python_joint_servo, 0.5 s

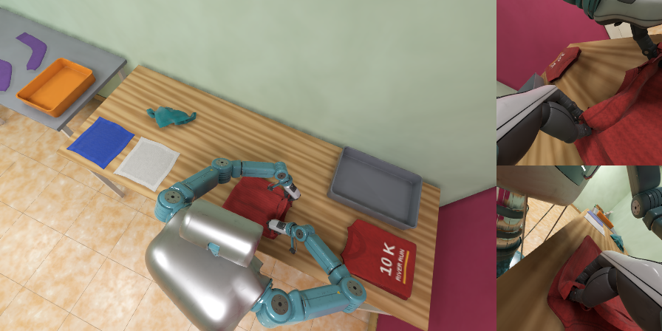R joints 76 45 -103 110 98 -37 -49, 349 -83 36, -1 7 -100, -18 98 7, 2, tips 12 37 125, 18 52 124, 5 55 125. L joints 68 7 -72 59 82 -55 -40, 536 -46 50, 0 -1 -100, -18 98 -1, 2, tips 16 -33 125, 22 -51 126, 2 -49 126. Torso joints 320. Base. Camera 8 -89 1296, 37 24 -90, 66 -74 8
right.servo_j([1.327, 0.778, -1.806, 1.916, 1.703, -0.640, -0.861])
right.gripper.move(0.002)
right.move_thumb(0.012, 0.037, 0.125)
right.move_index(0.018, 0.052, 0.124)
right.move_middle(0.005, 0.055, 0.125)
left.servo_j([1.179, 0.124, -1.262, 1.023, 1.425, -0.962, -0.694])
left.gripper.move(0.002)
left.move_thumb(0.016, -0.033, 0.125)
left.move_index(0.022, -0.051, 0.126)
left.move_middle(0.002, -0.049, 0.126)
torso.move(0.320)
base.move(0.000, 0.000, 0.000)

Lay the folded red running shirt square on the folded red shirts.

right.servo_j([1.314, 0.803, -1.788, 1.912, 1.745, -0.646, -0.917])
right.gripper.move(0.050)
right.move_thumb(0.015, 0.015, 0.124)
right.move_index(0.021, 0.078, 0.125)
right.move_middle(0.004, 0.078, 0.125)
left.gripper.move(0.000)
left.move_thumb(0.019, -0.067, 0.111)
left.move_index(0.018, -0.029, 0.115)
left.move_middle(0.005, -0.037, 0.119)
